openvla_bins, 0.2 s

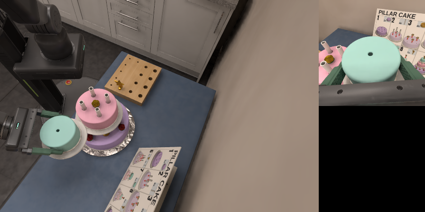R -290 83 565, 84 21 51, 6 88 -46, 95. Base. Camera 869, 11 -47 -88

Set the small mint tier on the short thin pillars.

144 94 130 129 122 119 184 128 128 128
